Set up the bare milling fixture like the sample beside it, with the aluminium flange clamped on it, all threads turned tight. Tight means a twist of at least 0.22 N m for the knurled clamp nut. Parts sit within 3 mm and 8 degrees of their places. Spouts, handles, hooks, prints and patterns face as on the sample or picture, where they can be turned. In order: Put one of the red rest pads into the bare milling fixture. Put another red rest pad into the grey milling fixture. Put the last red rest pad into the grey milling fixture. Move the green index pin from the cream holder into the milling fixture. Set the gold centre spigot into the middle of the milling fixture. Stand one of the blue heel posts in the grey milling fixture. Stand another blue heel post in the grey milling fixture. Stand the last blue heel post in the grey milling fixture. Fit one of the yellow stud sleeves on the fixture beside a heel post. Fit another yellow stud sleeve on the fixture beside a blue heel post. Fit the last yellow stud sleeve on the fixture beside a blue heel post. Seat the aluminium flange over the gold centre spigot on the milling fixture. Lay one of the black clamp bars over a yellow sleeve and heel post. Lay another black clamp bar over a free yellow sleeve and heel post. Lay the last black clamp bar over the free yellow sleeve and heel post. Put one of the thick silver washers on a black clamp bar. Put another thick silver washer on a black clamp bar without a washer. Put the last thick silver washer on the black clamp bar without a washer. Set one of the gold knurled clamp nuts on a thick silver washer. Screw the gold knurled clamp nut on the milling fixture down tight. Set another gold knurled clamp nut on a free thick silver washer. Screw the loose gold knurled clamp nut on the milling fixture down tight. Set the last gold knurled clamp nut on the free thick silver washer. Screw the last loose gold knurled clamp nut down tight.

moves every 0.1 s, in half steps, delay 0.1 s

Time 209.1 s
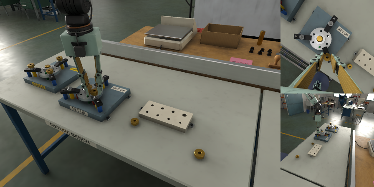C536 R445611418500600500600500498033e436444333

R500512500
R500510500
hold
hold
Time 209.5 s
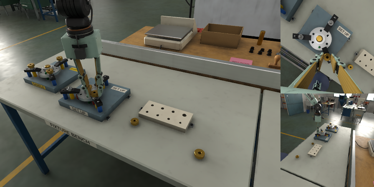C536 R445612418501600500600499498033e436445335

R500506500500534500500
R500506500500566500500
R500506500500584500500
R500506500500586500500
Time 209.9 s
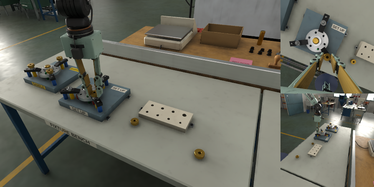C536 R445612418500600500595500469033e436445335

R500506500500586500500
R500506500500586500500
R500504500502586500500
R500504500502586500500
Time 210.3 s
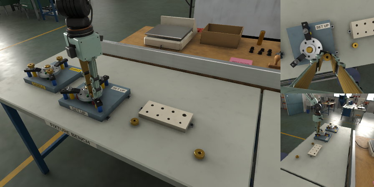C536 R445612418500600500561500421033e436445335

R500504500500584500500
R500504500500584502500
R500504500502586502500
R500504500500586500500
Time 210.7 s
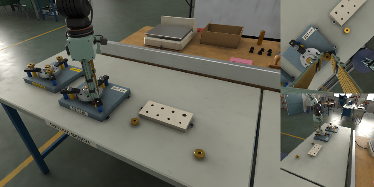C536 R445612418500600500505500400033e436445335

R500504500500586500500
R500502500500586500500
R500502500502586500500
R500502500502586500500
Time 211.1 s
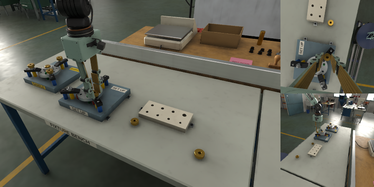C536 R445612418500600500447500415033e436445335

R500502500500584500500
R500502500500584500500
R500502500500584500500
R500502500502580500510
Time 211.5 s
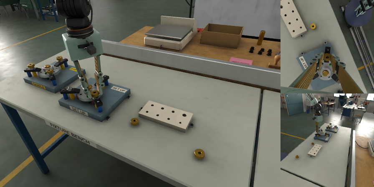C536 R445612418501600500408500460033e436445335

R500502500500552500508
hold
R500502500500502500500
hold
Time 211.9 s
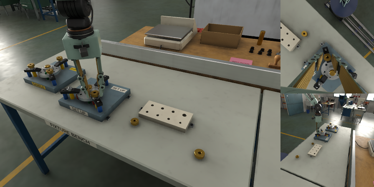C536 R445613418500600500401500489041e436445335

R500498500
hold
hold
R500498500500486500500
R500498500500470500500
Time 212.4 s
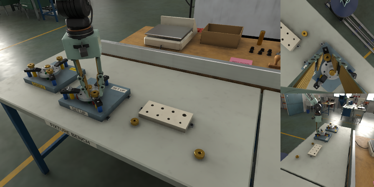C536 R445612418500600500401500489041e436445335

R500498500500448500500
R500500500500428500500
R500500500500418500500
R500500500500416500500
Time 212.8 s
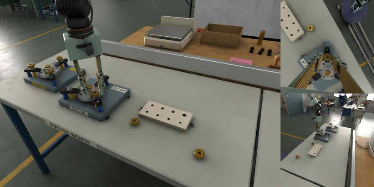C536 R445612418500600500410500456041e436445334

R500500500500416500500
R500500500500416500500
R500500500500416500500
R500500500500416500500
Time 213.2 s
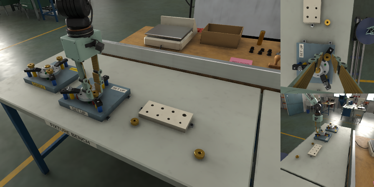C536 R445612418500600501451501413041e436445334

R500502500498416500500
R500500500498416500500
R500500500500416500500
R500500500500416500500
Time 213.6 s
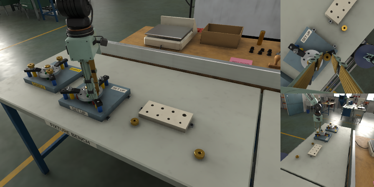C536 R445612418500600500509500400041e436445335

R500500500500416500500
R500500500500414500500
R500498500500416500500
R500500500500416500500
